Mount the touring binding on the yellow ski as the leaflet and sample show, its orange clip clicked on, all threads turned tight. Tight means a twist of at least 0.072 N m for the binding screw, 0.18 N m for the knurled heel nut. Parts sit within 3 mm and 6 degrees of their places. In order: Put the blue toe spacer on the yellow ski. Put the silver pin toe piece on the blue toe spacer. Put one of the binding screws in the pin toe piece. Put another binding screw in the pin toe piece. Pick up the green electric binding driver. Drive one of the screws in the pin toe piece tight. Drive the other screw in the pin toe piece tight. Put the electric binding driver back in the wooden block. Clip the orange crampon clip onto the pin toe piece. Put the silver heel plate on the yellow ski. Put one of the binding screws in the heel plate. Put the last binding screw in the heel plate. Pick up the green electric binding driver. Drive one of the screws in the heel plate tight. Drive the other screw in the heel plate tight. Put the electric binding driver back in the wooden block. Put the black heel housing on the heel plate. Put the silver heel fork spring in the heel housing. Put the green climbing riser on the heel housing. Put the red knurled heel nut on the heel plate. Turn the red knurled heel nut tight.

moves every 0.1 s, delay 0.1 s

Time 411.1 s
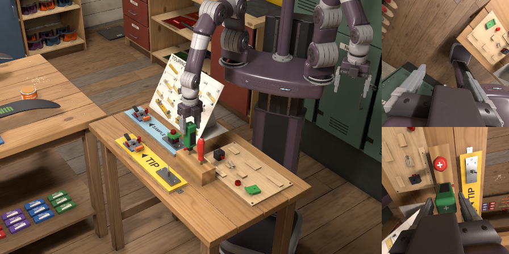C532 R498783691500600500419500441062e519669722 L647726667500600500408500539094e633632723

R504461503
R511464507
R521474513
R531485517500499500492
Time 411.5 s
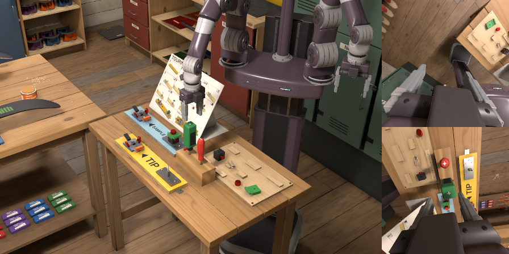C532 R501767692499600499419499441062e525658730 L646726666500600500408500539094e633632723

R538500521e516485508 Le501500500
R541514522500499499500e510490498
R537528519501498499500e505502487 Le500500501
R530538514501498499500
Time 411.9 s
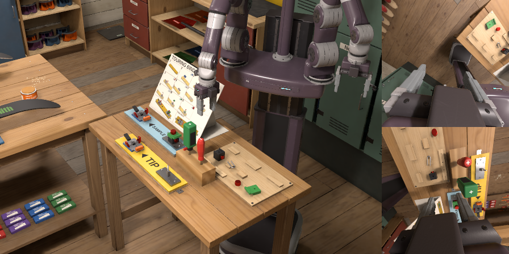C532 R516769701499600499420499440054e532652734 L647726667500600500408500539094e633632723

R522546510500498499500
R517549507
R515551505500499499500e498540472 Le500499500
R513551504500499500500e500544476 Le500499500
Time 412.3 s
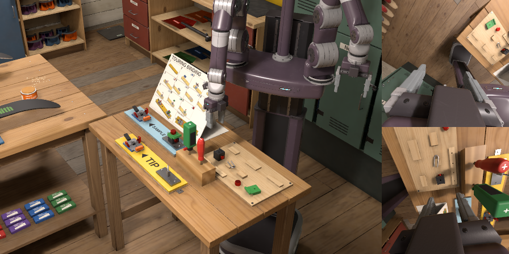C532 R525788704500600500422500438054e532662724 L647726667500600500408500539094e633633724

R511551503e500546478 Le500499500
R509550503e497545472
R506545502e494541469
R503537501e495536476 Le500500500
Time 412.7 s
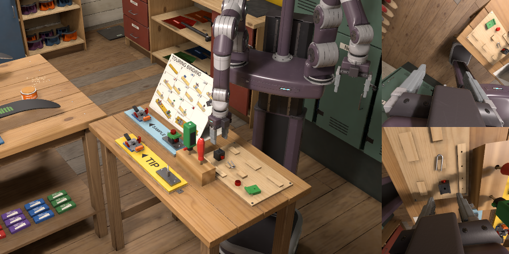C532 R529810705500600501422500437054e532680713 L647726667500600500408500539094e633632724

R501524501
R500512501
hold
hold
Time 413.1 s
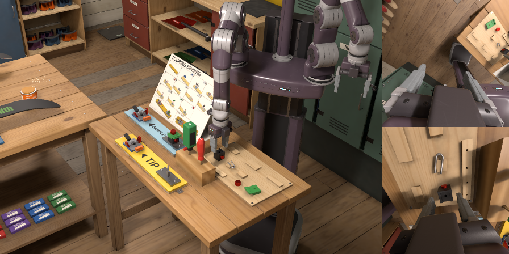C532 R530819705500600500422500437054e530691706 L647726666500600500408500539094e633632723

hold
hold
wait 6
R499500500
hold
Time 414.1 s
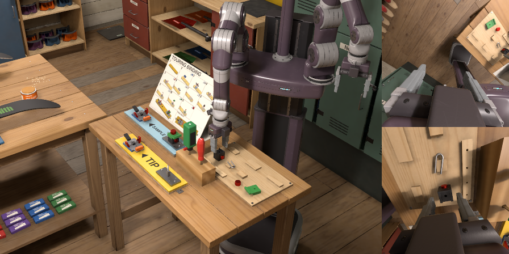C532 R530818705500600500422500437054e530691706 L647726667500600500408500539094e633632723

R500500501
hold
hold
hold
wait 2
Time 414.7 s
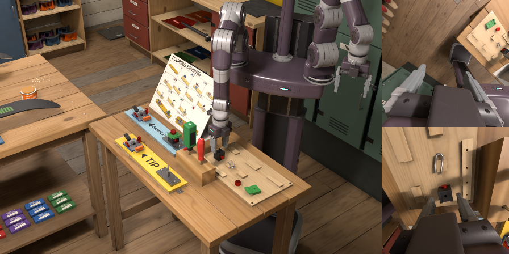C532 R530819705500600500422500437054e530691706 L647726666500600500408500539094e633632723

R500508499
R501516498
R501520499
R500518500
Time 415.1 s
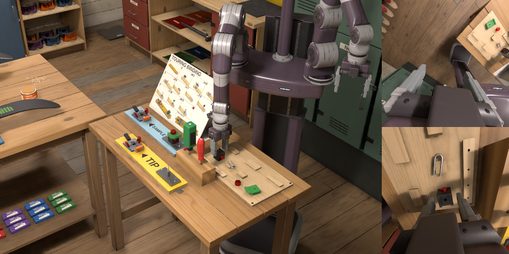C532 R530823704500600500422500437054e530695705 L647726667500600500408500539094e633632724

R500511501
R500504502
hold
R500500501
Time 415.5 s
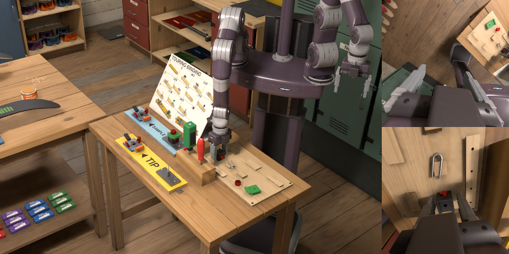C532 R530827704500600500422500437054e530700704 L647726666500600500408500539094e633632724

R500500500500500500460
R500500500500500500460
R500499501500500500460
R500501501500500500490
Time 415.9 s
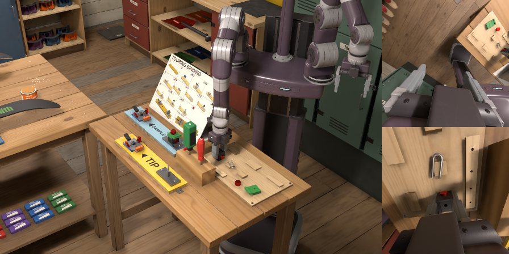C532 R530827704500600500422500437036e530700704 L647726667500600500408500539094e633632723

R500500501500500500490
R500500501500500500490
hold
hold
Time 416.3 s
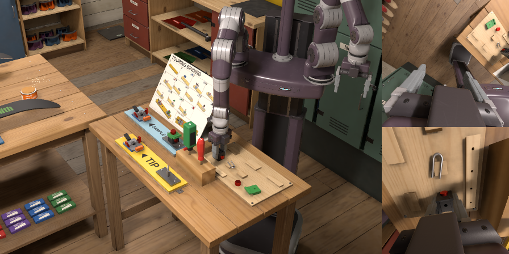C532 R530827704500600500422500437036e530700704 L647726666500600500408500539094e633632723

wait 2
R500483501
R500466500
R498454497
R496449494e499450506 Le500500500
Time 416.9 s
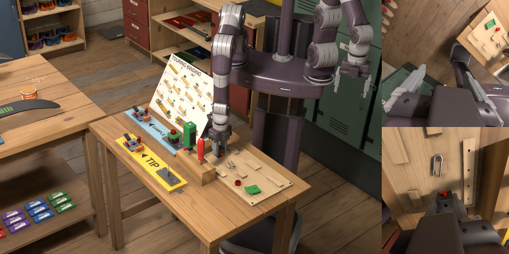C532 R530821704500600500422500437036e531694705 L646726666500600500408500539094e633632723

R494447490e497449503 Le499500500
R492449486e496451499 Le500500501
R490450481e497454504 Le500500501
R489451479
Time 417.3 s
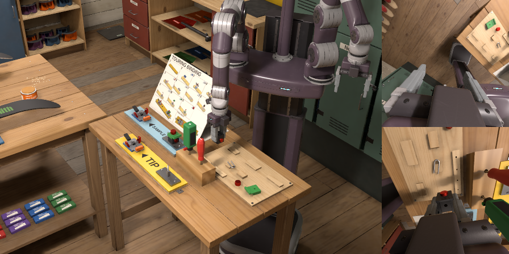C532 R527799700500600500422500437036e530673707 L647726667500600500408500539094e633632724

R487453476
R485455473500501500500
R482459469
R479464464500501500500
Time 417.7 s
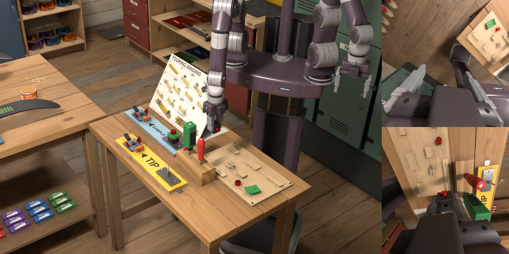C532 R522780690500600500422500438036e530658714 L647726667500600500408500539094e633632723

R473474462500502500500
R466485462
R459500469
R455512476499501500500
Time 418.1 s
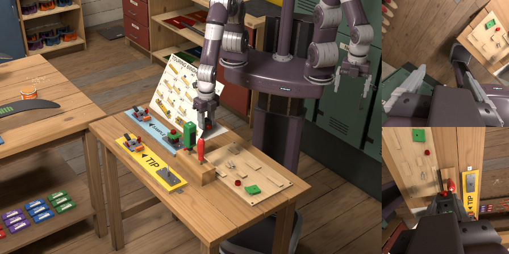C532 R511769674501600500421501439036e527656713 L647726667500600500408500539094e633632724

R454522485
R454528492499501501500
R458534497
R462539500
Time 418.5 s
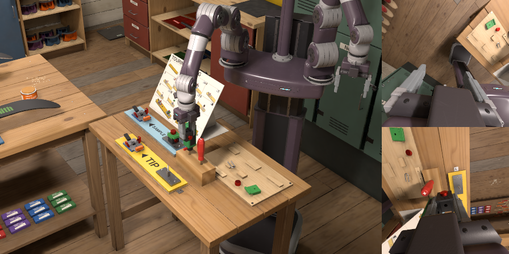C532 R492777667501600500420501440036e515668707 L646726666500600500408500539094e633632724

R468544501
R475547501
R484545502
R491538502499501501500
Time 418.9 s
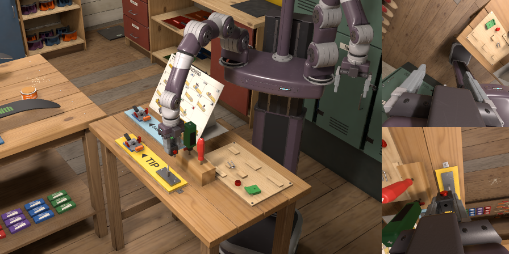C532 R478795666501600500420501440036e504684703 L646726666500600500408500539094e633632724

R497525502
R500513502500500501500
hold
hold
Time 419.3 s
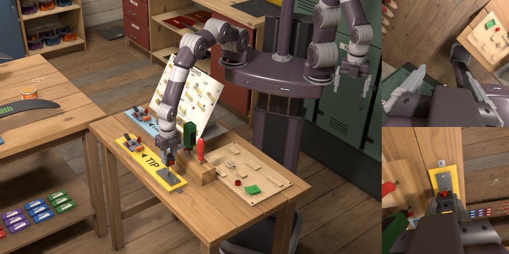C532 R476807667500600500419500441036e501694701 L646726666500600500408500539094e633632724

hold
hold
hold
hold
R501499501
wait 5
R500500501
R498501503
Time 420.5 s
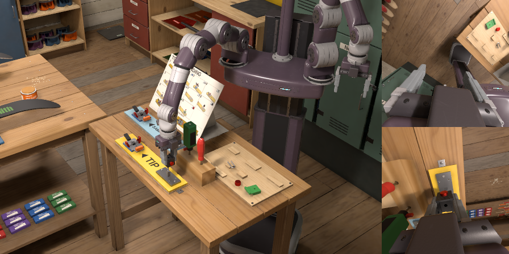C532 R476807667500600500419500441036e502694701 L646726666500600500408500539094e633632724

R497502504
R498503503
R500504501
R500504501
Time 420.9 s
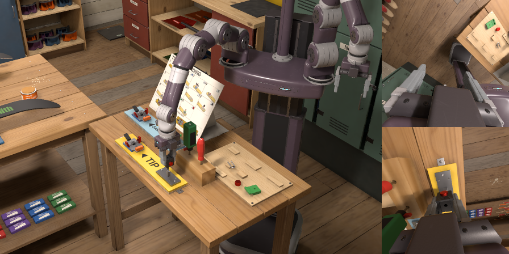C532 R475808668500600500419500441036e501695701 L646726666500600500408500539094e633632724

R500504501
R500504501
R501504501
R501505501
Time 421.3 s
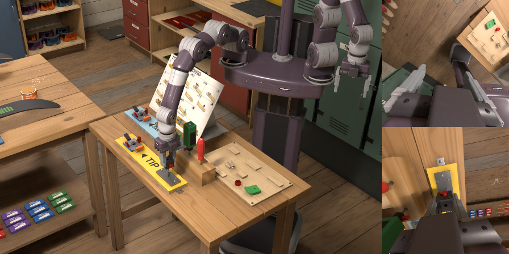C532 R475811668500600500419500441036e500697701 L646726666500600500408500539094e633632724

R501505501
R500504500
R500504500
R501504501
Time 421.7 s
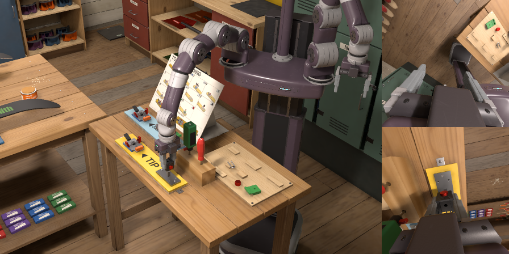C532 R475813668500600500419500441036e500700701 L646726666500600500408500539094e633632724

R501504501
R500504501
R500505501
R501505501
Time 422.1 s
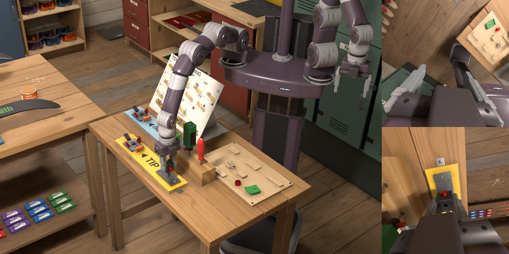C532 R475815668500600500419500441036e500702700 L646726666500600500408500539094e633632724

R501505501
R500504501
R500504501
R500504501
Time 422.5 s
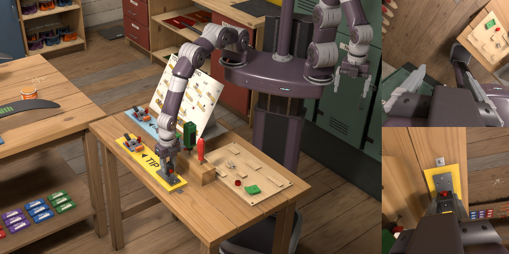C532 R475818668500600500419500441036e500704700 L646726666500600500408500539094e633632724

R501505501
R501505501
R500504501
R500504501
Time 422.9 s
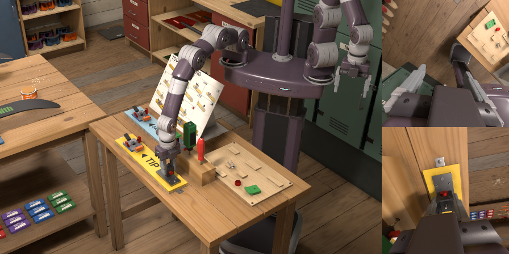C532 R475820668500600500419500441036e500706700 L646726666500600500408500539094e633632724

R501504501
R501505501
R500504501
R500502501
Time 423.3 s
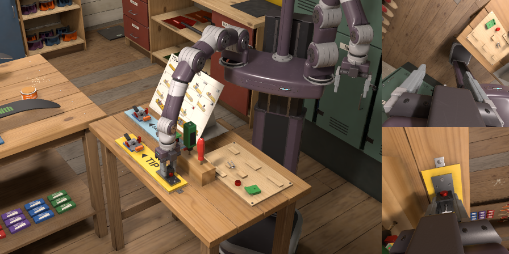C532 R475823668500600500419500441036e500708700 L646726666500600500408500539094e633632724

hold
hold
R501500501500500500512
hold
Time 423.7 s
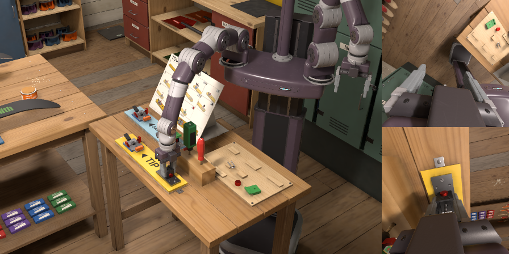C532 R475823668500600500419500441038e500709700 L647726666500600500408500539094e633632724

R500499501
hold
hold
hold
R501484501
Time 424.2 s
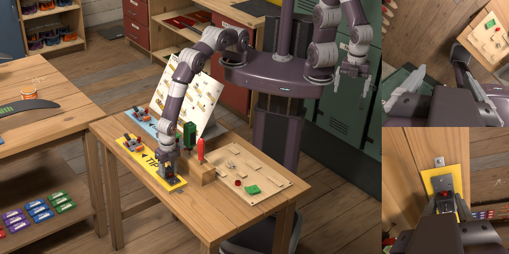C532 R475823668500600500419500441048e500709700 L646726666500600500408500539094e633632724

R502469500500501500500
R506457495500506500500
R513454489500513500500
R522456481500522500500
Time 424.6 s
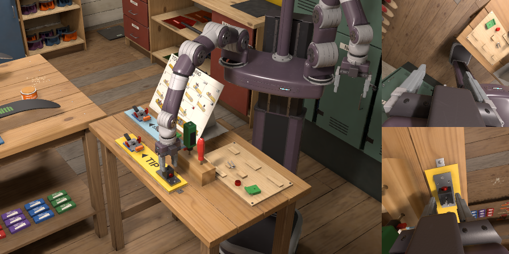C532 R476813667500600500417500444048e501699700 L646726666500600500408500539094e633632724

R530462475500530500500
R537469472500536499500
R543475472500540499488
R548480477500543499500
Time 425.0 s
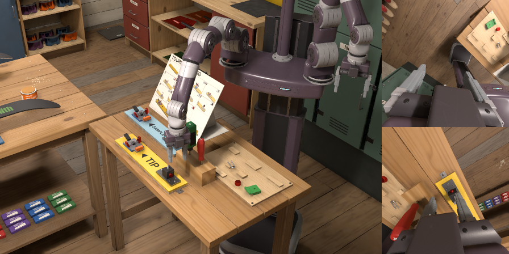C532 R487797657499600499402499480048e510687698 L646726666500600500408500539094e633632724

R551484483500545499500
R552490494500546499500
R552495503500546500500
R548499513500546500500
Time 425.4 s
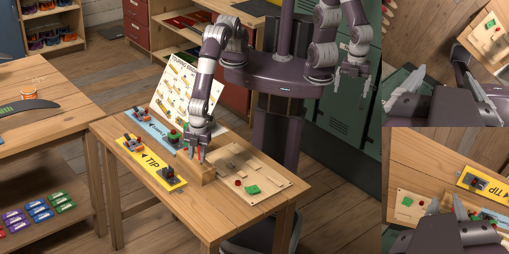C532 R507791650500600500410500543036e523682694 L647726666500600500408500539094e633632724

R543503521500547499500
R536507527499547499500
R530510531500546499500
R525512534500546499500
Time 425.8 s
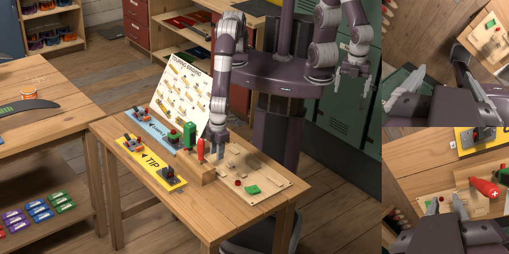C532 R525792657499600500456500590036e533677695 L647726666500600500408500539094e633632724

R520513536500547499500
R517514537500547500500
R514516538500546500500
R513519539500546500500
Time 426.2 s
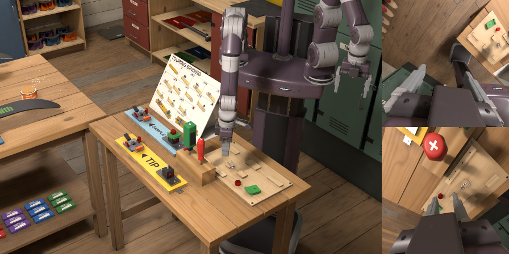C532 R535798671500600500522500598036e538676697 L647726666500600500408500539094e633632723

R511522539500546499500
R509526536500544499500
R507530533500540500500e504527509 Le500500500
R505533526500531500500
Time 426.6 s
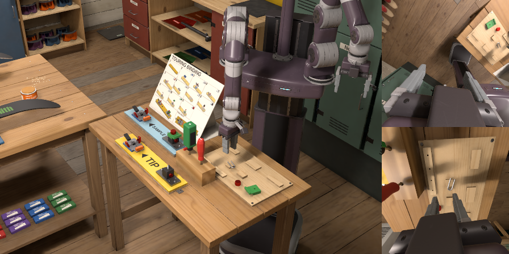C532 R540807687500600500577500563036e541681697 L647726666500600500408500539094e633632724

R503533519500521500500
R501525512500511500500
R500514506
R500505502
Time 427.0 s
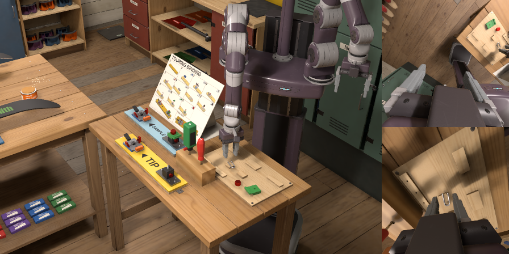C532 R541821695500600500594500534036e542694703 L647726667500600500408500539094e633632724

R500501500
hold
hold
hold
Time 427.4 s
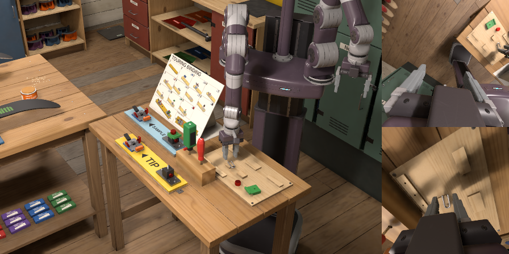C532 R541822695500600500594500534036e542695703 L647726666500600500408500539094e633632724

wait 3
R499506502
R498513503
R498516503
R499514501
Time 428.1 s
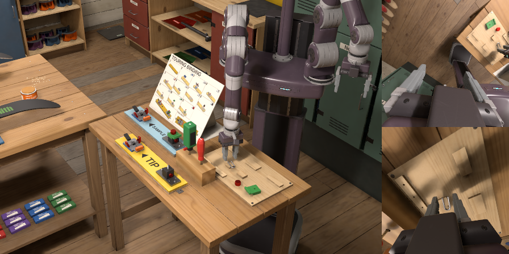C532 R541825695500600500594500534036e542698704 L647726666500600500408500539094e633632724

R500509501
hold
R500501501
hold
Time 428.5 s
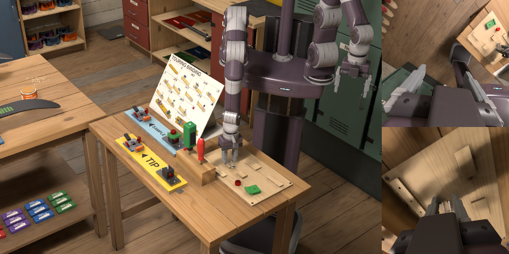C532 R541829695500600500594500534036e542702704 L647726666500600500408500539094e633632724

R500501501500500500464
hold
hold
hold
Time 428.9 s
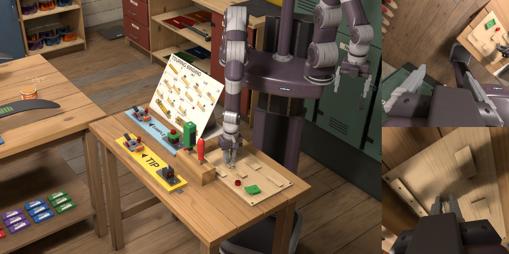C532 R541829695499600500594501534020e542702704 L647726667500600500408500539094e633632723

hold
hold
R500485500
R500468499
R499455494500499500500
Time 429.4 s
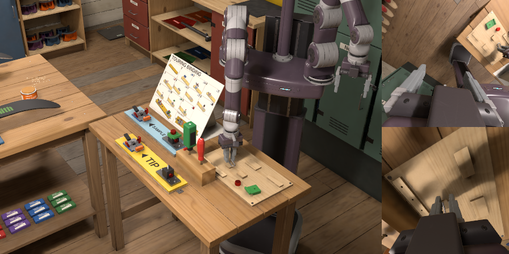C532 R541825695500600499594500534020e542700704 L647726666500600500408500539094e633633724

R499453489500497500500
R498461483501496500500
R496472480501496500500
R495479479501496500500
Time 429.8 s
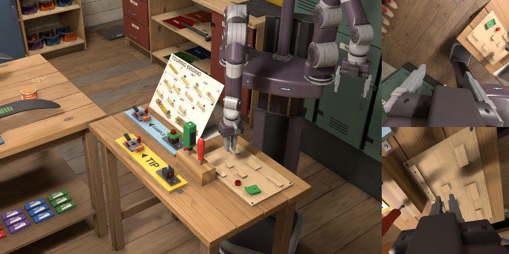C532 R540808690500600500593500538020e541682699 L647726667500600500408500539094e633632724

R495482479500496499500
R495486482500497500500e495488487 Le500501500
R494489484500497500500e496492492
R493492485500497500500e497494499
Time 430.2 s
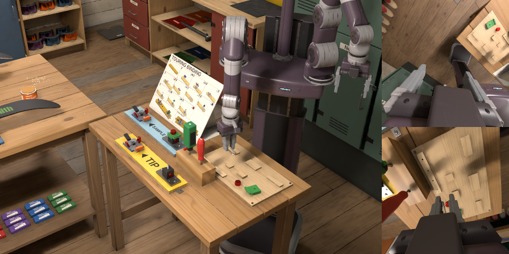C532 R538801681500600500591499542020e539675692 L647726666500600500408500539094e633633724

R493491483499497501500e497496502
R491490480499497501500e496497502
R483489471500496500500e490499501
R474490463500496500500
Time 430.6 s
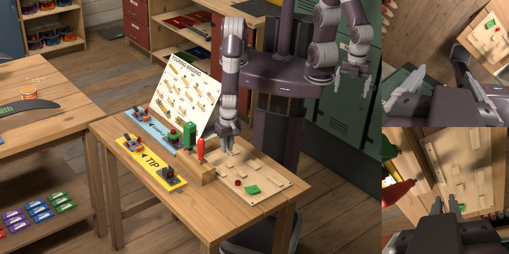C532 R534797673500600500589500546020e538673692 L647726666500600500408500539094e633633724

R466493461500496500500
R460496465499497500500
R455499472499497500500
R451501481
